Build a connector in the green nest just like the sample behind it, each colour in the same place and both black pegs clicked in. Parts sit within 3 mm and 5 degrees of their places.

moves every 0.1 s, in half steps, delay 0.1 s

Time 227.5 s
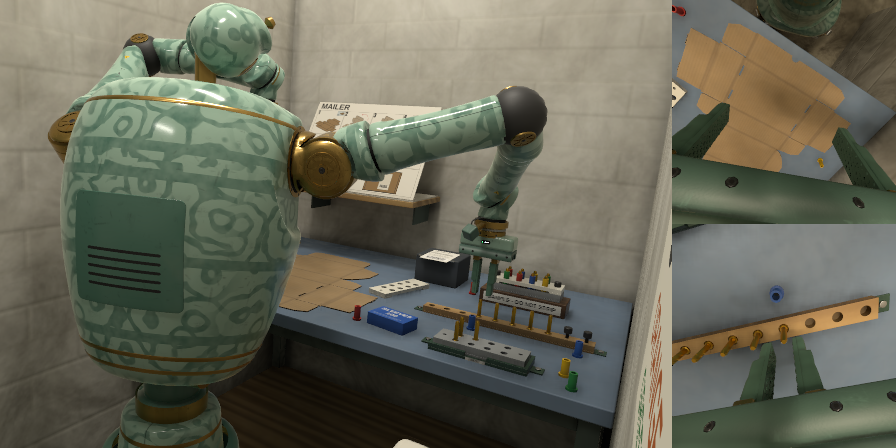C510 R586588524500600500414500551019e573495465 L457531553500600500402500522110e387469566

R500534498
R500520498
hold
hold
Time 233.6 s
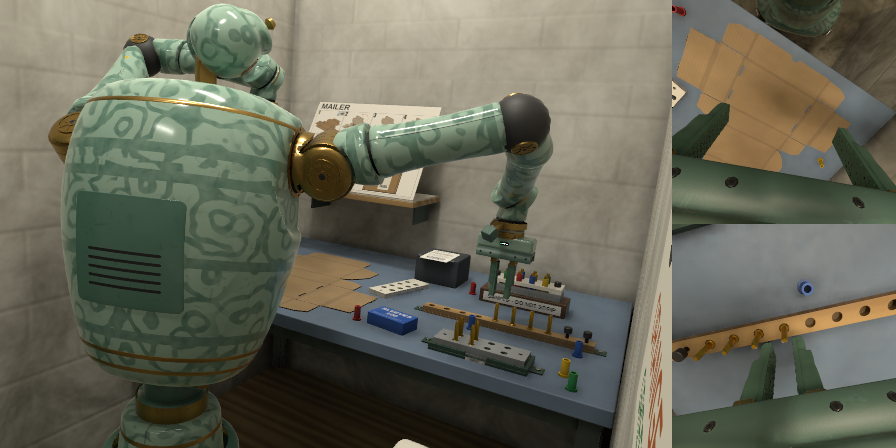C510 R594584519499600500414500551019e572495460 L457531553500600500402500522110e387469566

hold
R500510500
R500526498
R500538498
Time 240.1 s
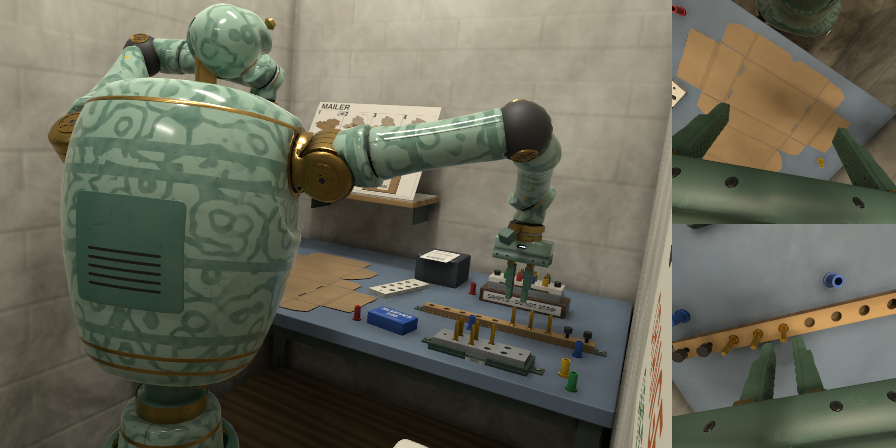C510 R602583515500600500414500552019e572498457 L457531553500600500402500522110e387469566

hold
R500518500
R500536498
R501542498
R500536500
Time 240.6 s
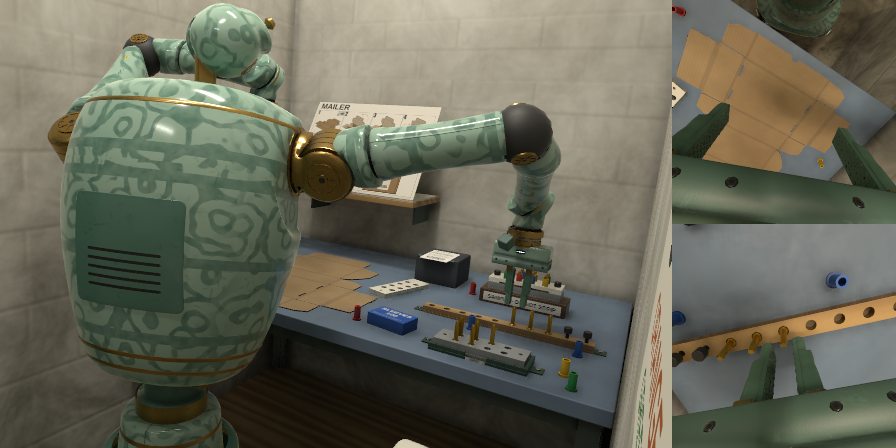C510 R602589515500600500414500552019e573501458 L457531553500600500402500522110e387469566

R500522498502500500500
hold
hold
R498498500500500500480
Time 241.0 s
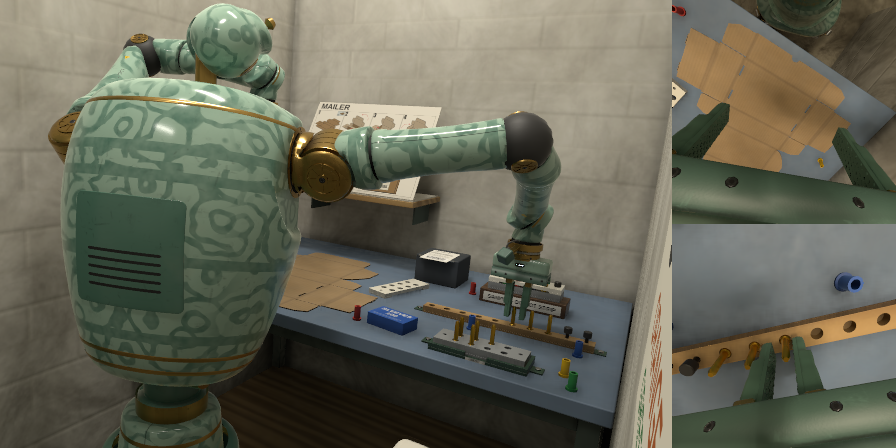C510 R602593514500600500414500552019e573502458 L457531553500600500402500522110e387469566

hold
hold
hold
R500496500
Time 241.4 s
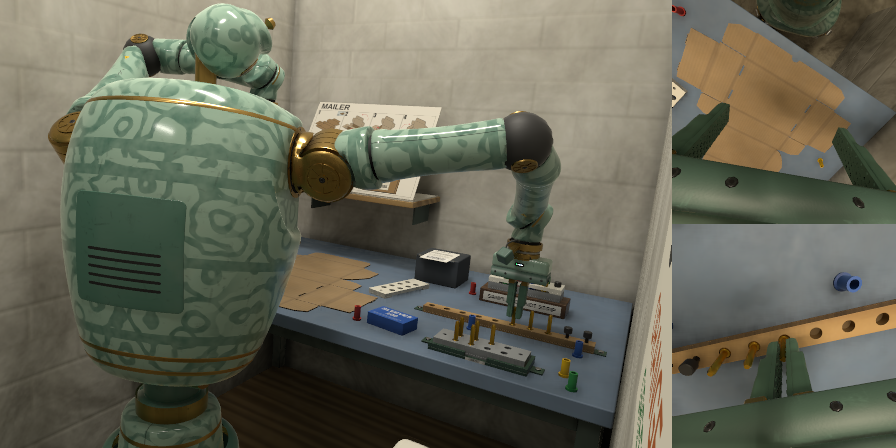C510 R602593515500600500414500552006e573502458 L457531553500600500402500522110e387469566

R500482500
R500466500
R500452498
R497444495
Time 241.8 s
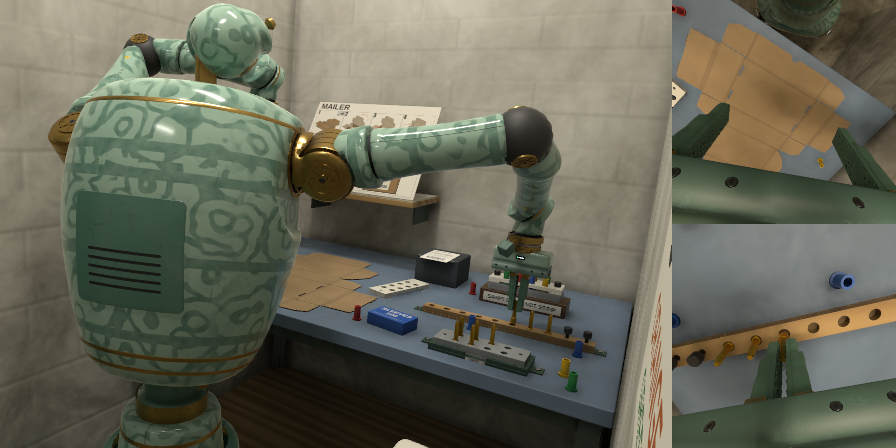C510 R602586515500600501414500552006e572499457 L458531553500600500402500522110e387469566

R486442477
R472448456
R458468434
R448490418e453450444
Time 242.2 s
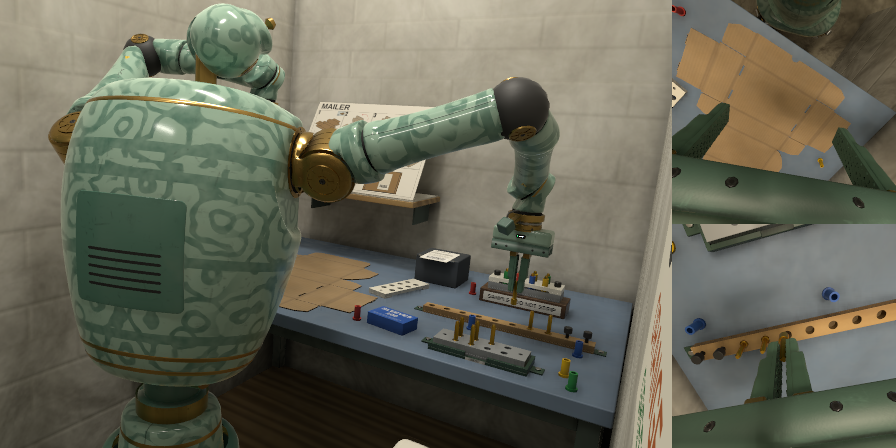C510 R596576506501600501414500552006e565487450 L457531553500600500402500522110e388469566

R444498411e450460441
R444500411e446464442
R444500411e440468445
R447502415e441474449
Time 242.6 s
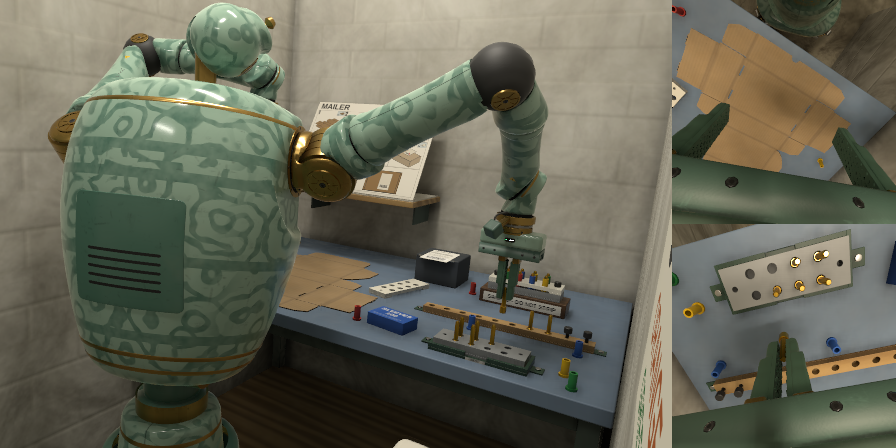C510 R584576487501600501414500552006e553478437 L457531553500600500402500522110e388469566

R457516430e457488462
R469532450
R483544475
R494546491
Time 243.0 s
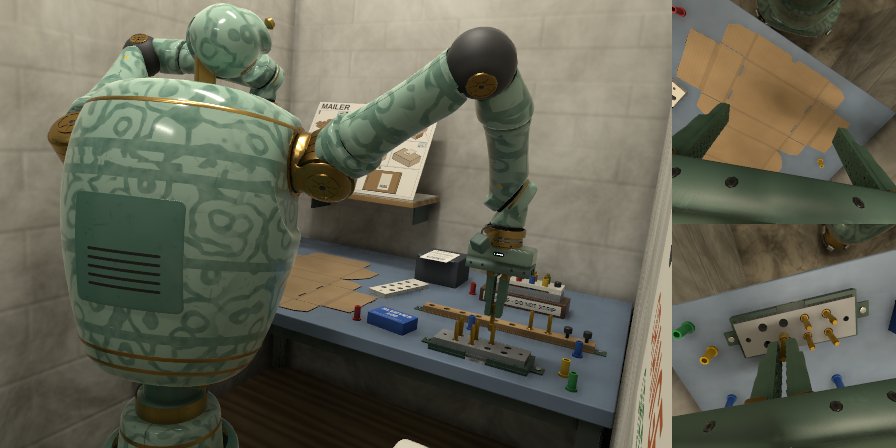C510 R577582476500600501414500552006e548478431 L457531553500600500402500522110e387469566

R498528499
R500508498
hold
hold
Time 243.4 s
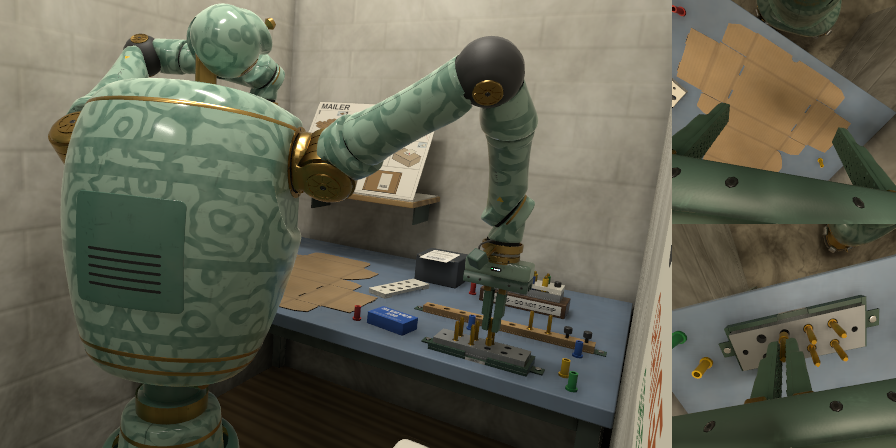C510 R577586475500600500414500552006e550480432 L457531553500600500402500522110e387469566

hold
R498504500
R498508500
R500510500
R500510500
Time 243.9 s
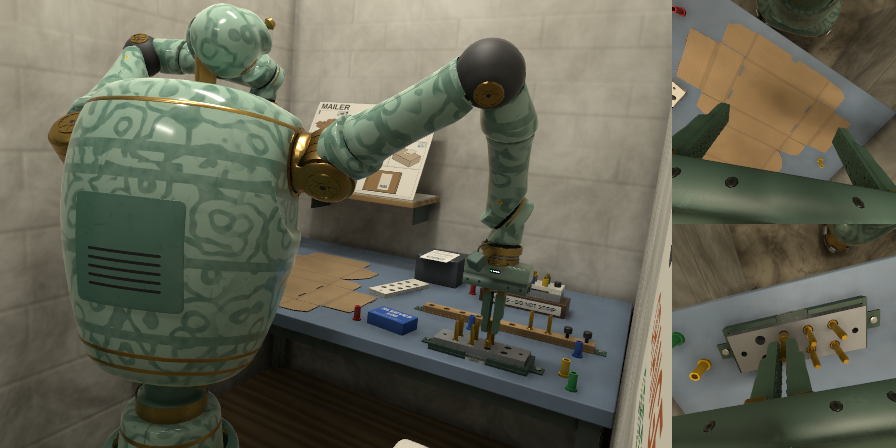C510 R577588476500600500414500552006e551481433 L457531553500600500402500522110e387469566

R500510500
R500510500
R500510500
R500510498
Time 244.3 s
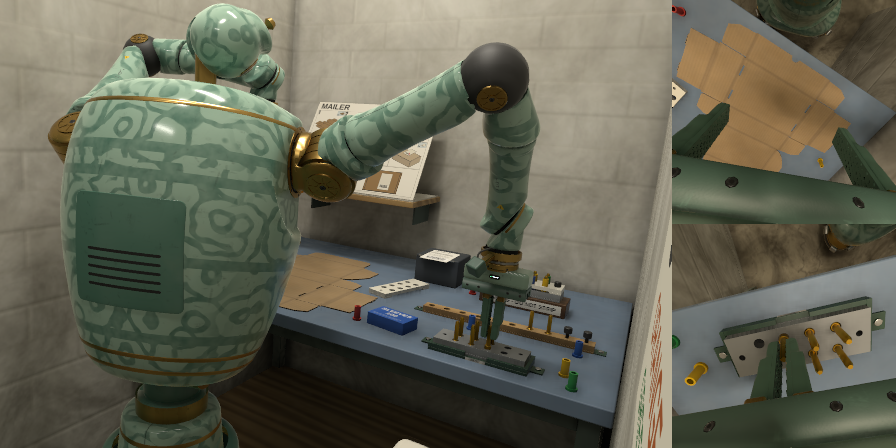C510 R577591476500600500414500552006e553482434 L457531553500600500402500522110e387469566

hold
hold
hold
R500498500500500500510
hold
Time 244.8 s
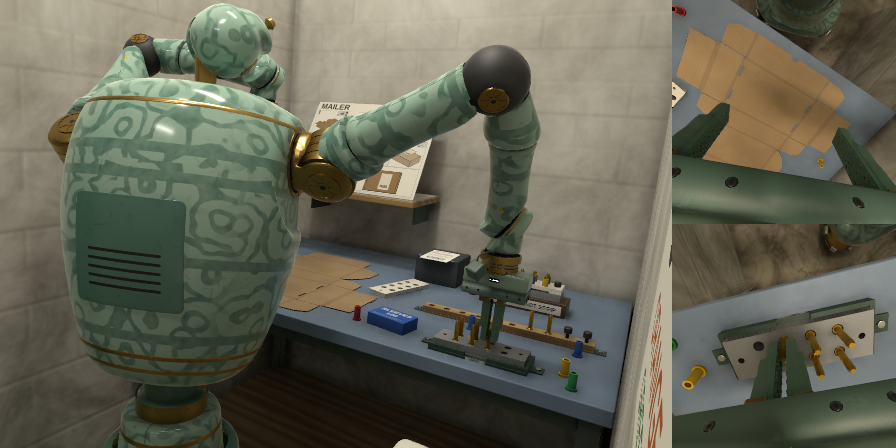C510 R577591475500600500414500552006e553482434 L457531553500600500402500522110e387469566

R500500500
hold
R500492498
R500476498
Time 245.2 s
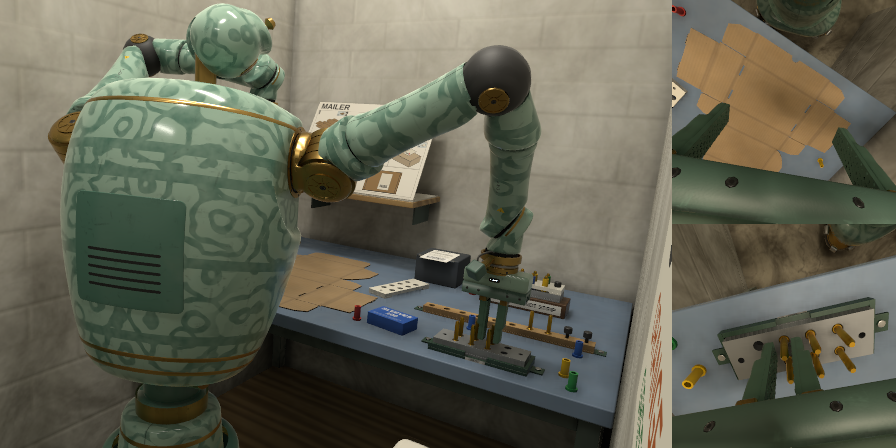C510 R577591475500600500414500552016e553482434 L458531553500600500402500522110e387469566

R506468507500500500503e487490491
R515466519
R535474539
R557488560
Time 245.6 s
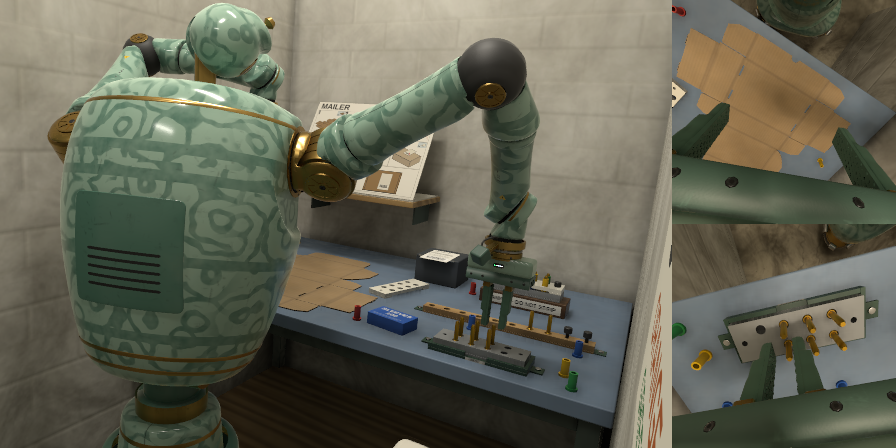C510 R583584482500600500414500552019e553481435 L457531553500600500402500522110e387469566

R571498575
R574500580
R574500580
R574500580e551562553
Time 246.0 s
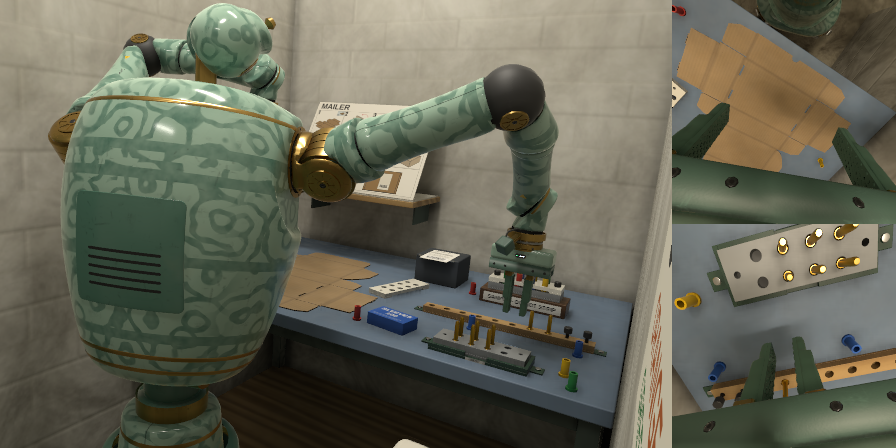C510 R597583497499600500414499552019e565489446 L458531553500600500402500522110e387469566

R566500572
R554500556
R534500535
R514498515
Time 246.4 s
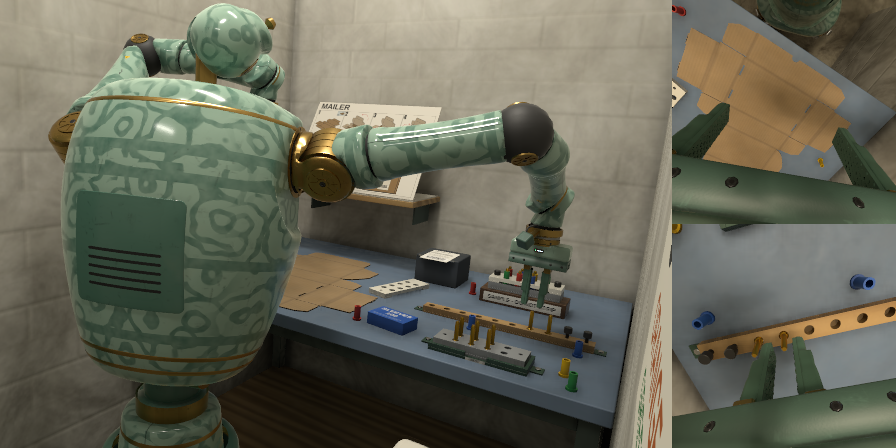C510 R609584510499600500414499552019e572500455 L458531553500600500402500522110e387469566

hold
hold
hold
R500518500500498498500
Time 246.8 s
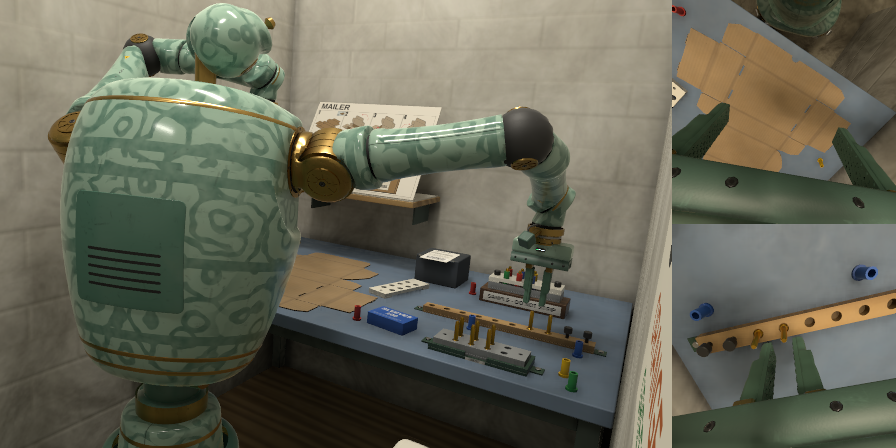C510 R609583510500600500414500552019e572501455 L457531553500600500402500522110e387469566

R500536498
R500542498
R500538498
R500522500
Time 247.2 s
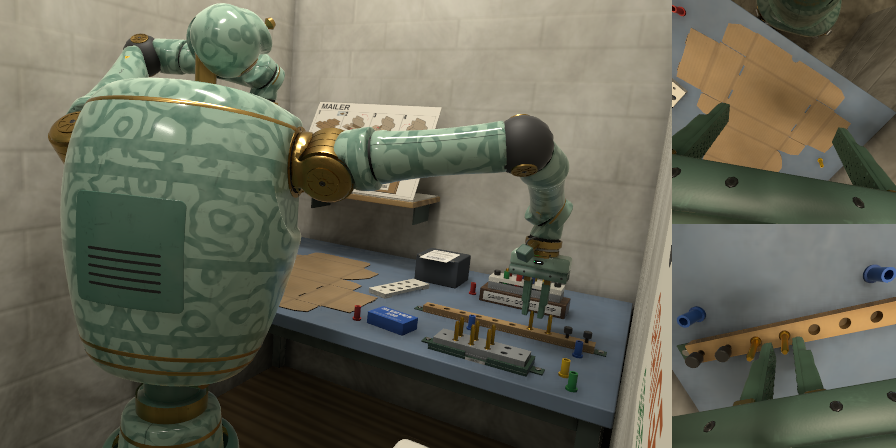C510 R610592510500600500414500551019e573504457 L458531553500600500402500522110e387469566

hold
hold
R498498499500500500480
hold
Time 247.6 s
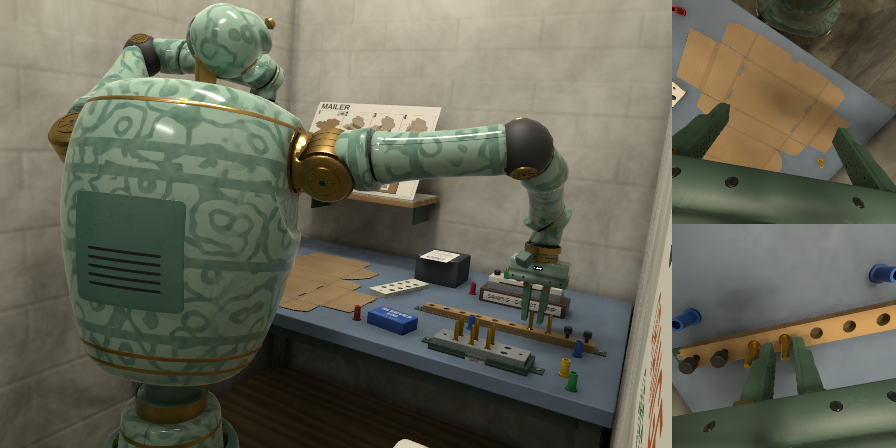C510 R610593510500600500414500551012e573505457 L457531553500600500402500522110e387469566

hold
hold
R500496500
R500482500
R500466500
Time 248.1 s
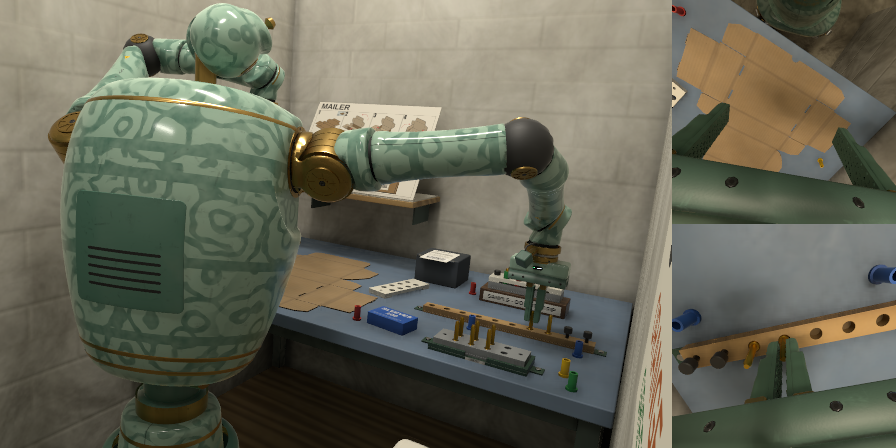C510 R609592510500600500414500551006e573504457 L458531553500600500402500522110e387469566

R500448498
R497436495
R480440472
R463454445e465446453
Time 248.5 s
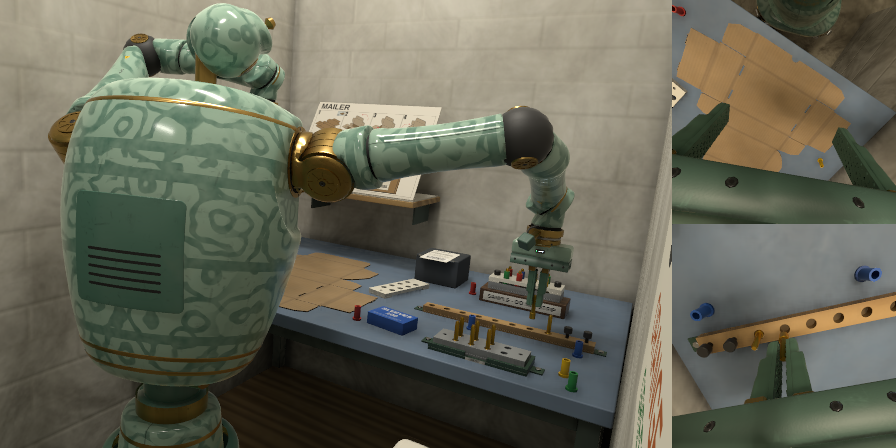C510 R609581509501600500414500551006e570496452 L458531553500600500402500522110e388469566

R449474424e456446441
R441492414e449450439
R438498411e443456440
R440502412
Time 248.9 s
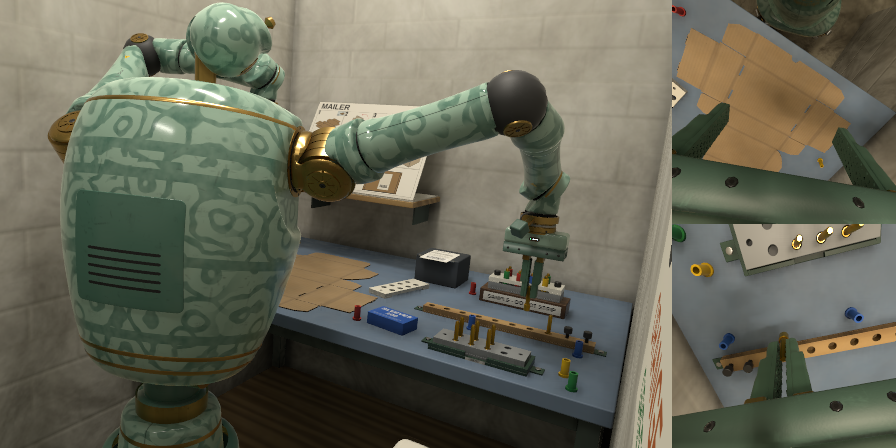C510 R597576492501600500414501551006e559485439 L457531553500600500402500522110e388469566

R448514427
R460530442
R479544468
R493548489
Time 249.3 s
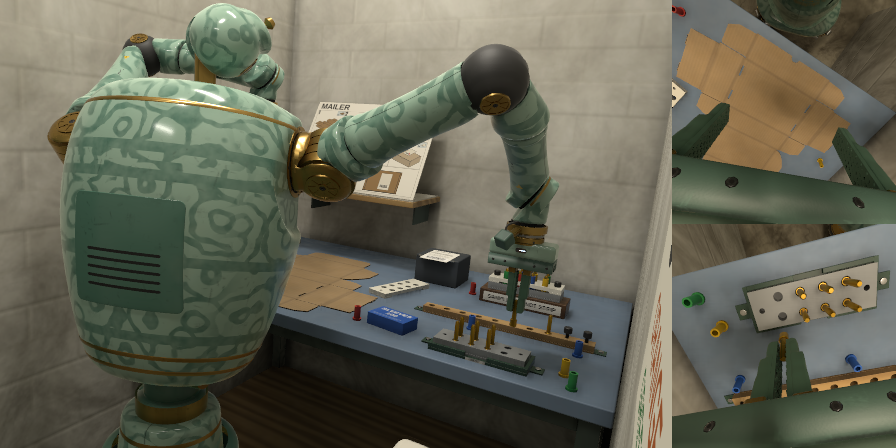C510 R588581478501600500414500551006e552483432 L457531553500600500402500522110e387469566

R498532499
hold
hold
R500498500
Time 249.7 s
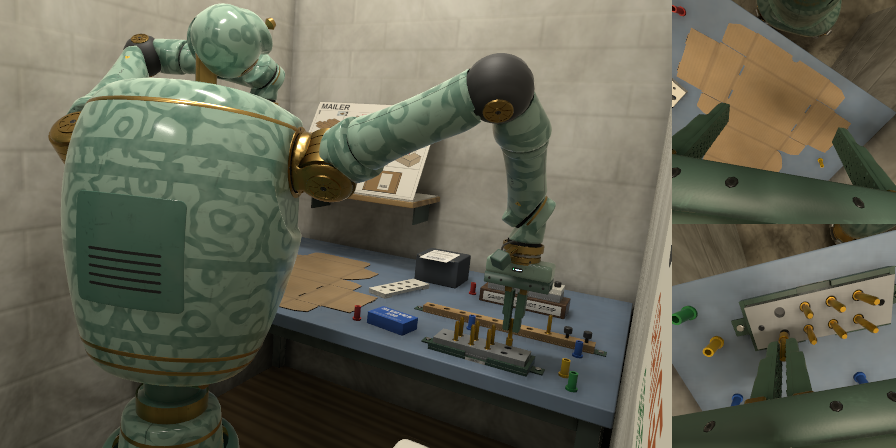C510 R587586477500600500414500551006e554485433 L457531553500600500402500522110e387469566

hold
R500504500
R498508500
R498510500
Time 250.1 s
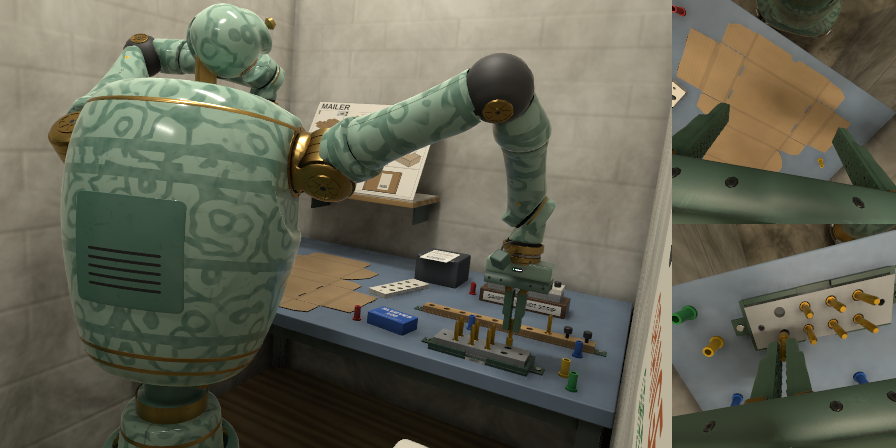C510 R587587478500600500414500551006e555485434 L457531553500600500402500522110e387469566

R500510500
R500510500e503510497
R500510500
R500510500
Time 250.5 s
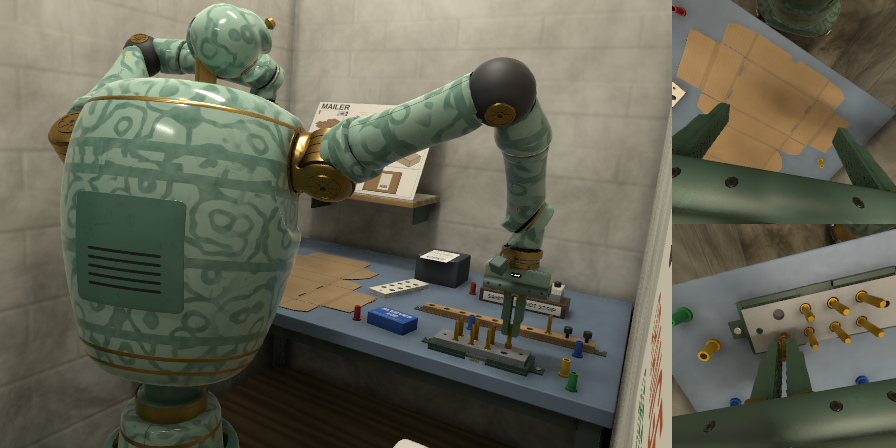C510 R587590478500600500414500551006e556487434 L457531553500600500402500522110e387469566

R500510498
hold
hold
R500498500
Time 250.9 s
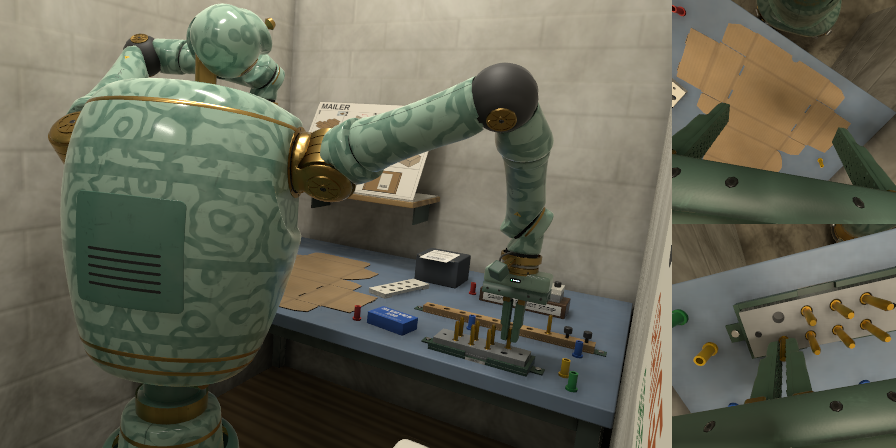C510 R587591478500600500414500551006e556488434 L457531553500600500402500522110e387469566

hold
R500500500500500500510
hold
hold
hold
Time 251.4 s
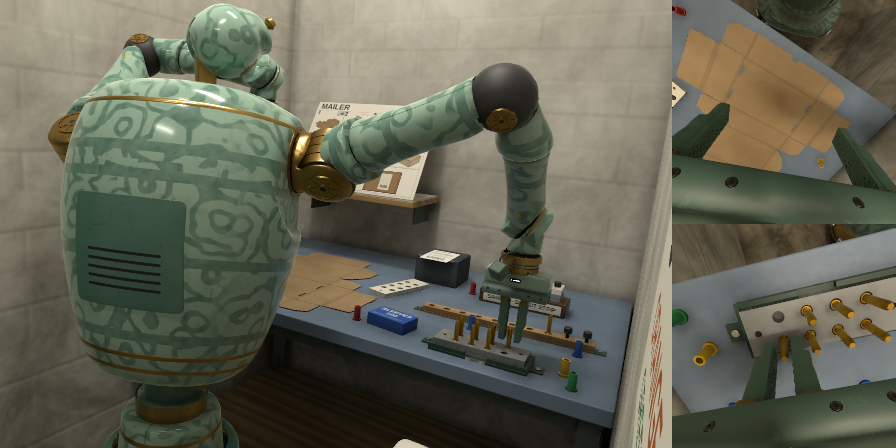C510 R587591478500600500414500551016e556488434 L457531553500600500402500522110e387469566

R500496500
R500484500
R500474500500500500503
R505468505
R517466516
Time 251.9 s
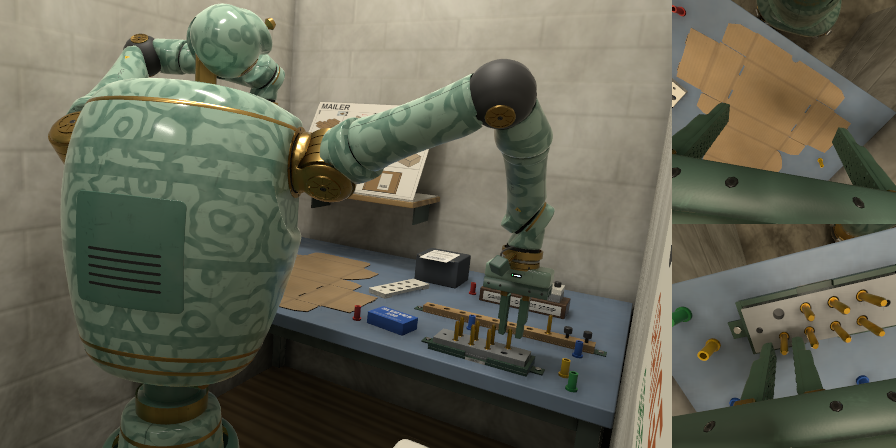C510 R588586478500600500414500551019e555485434 L457531553500600500402500522110e387469566

R541480537
R560494555
R570500564
R573500568
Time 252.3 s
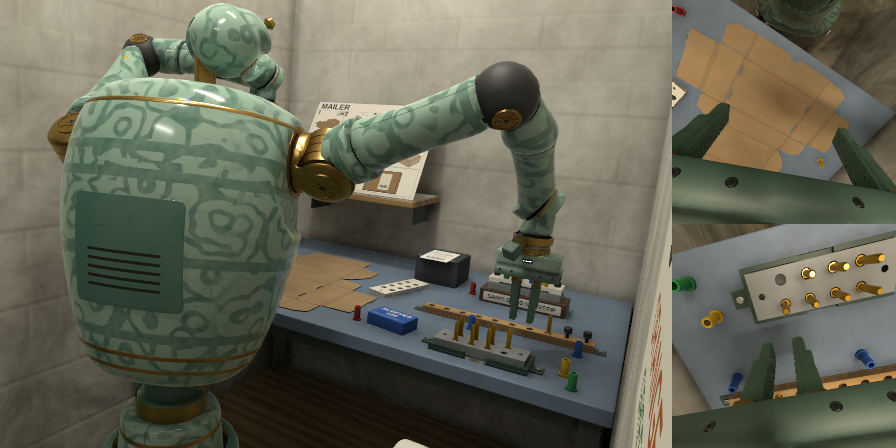C510 R598584487500600500414500551019e562490441 L458531553500600500402500522110e387469566

R571500566e545554548
R570500563
R559500553
R541500539
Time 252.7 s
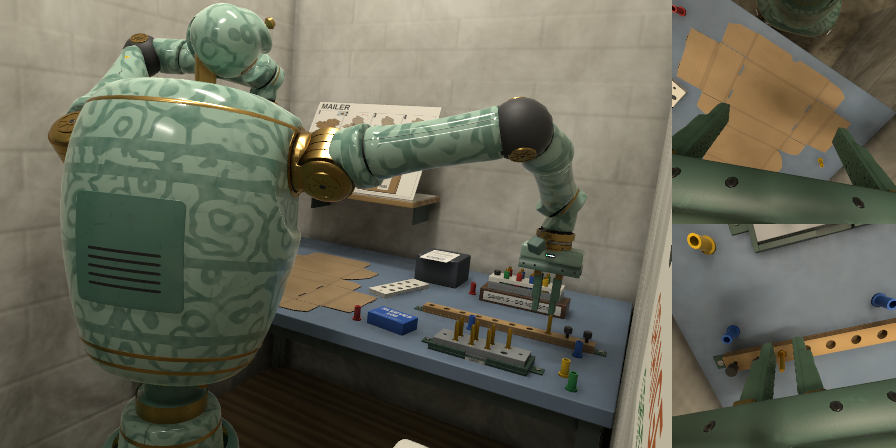C510 R614584503499600500414499551019e571502452 L458531553500600500402500522110e387469566

R521498519
hold
hold
hold
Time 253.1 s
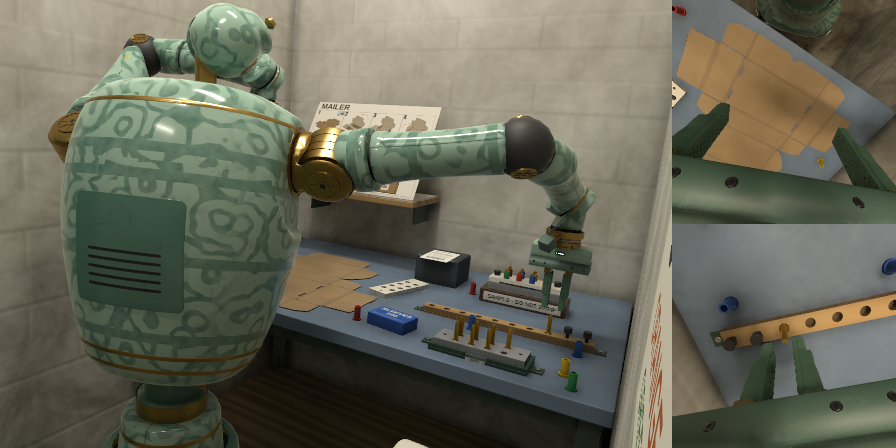C510 R617584505500600500414500551019e572504454 L457531553500600500402500522110e387469566

R500518500500502500500
R500536500
R500540500
R500536498
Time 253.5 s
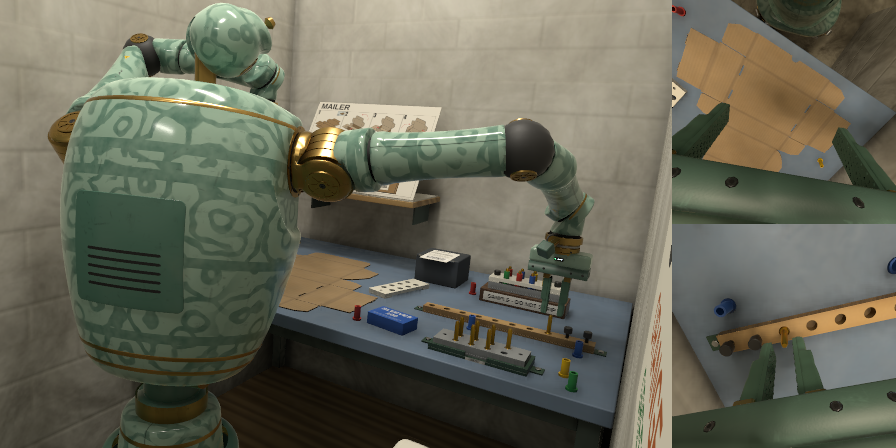C510 R617589505500600500414500552019e573506456 L458531553500600500402500522110e387469566

R500520498
hold
R498500500
R498500500500500500480
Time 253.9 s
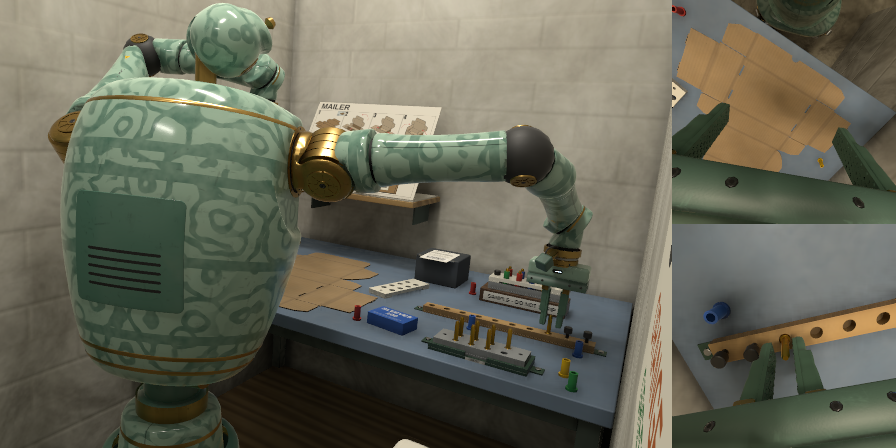C510 R617593505500600500414500552019e574507457 L457531553500600500402500522110e387469566

hold
R500498498
hold
R500496500
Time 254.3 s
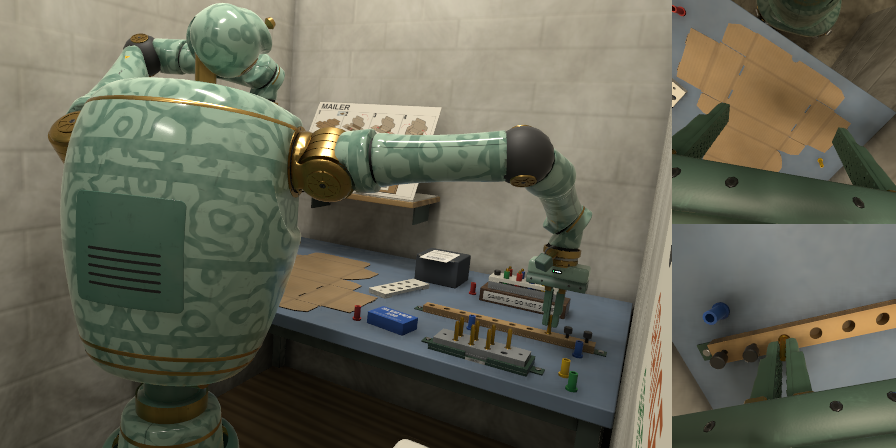C510 R617593505500600500414500552006e574507456 L458531553500600500402500522110e387469566

R500482500
R500466500
R500450500
R495442495
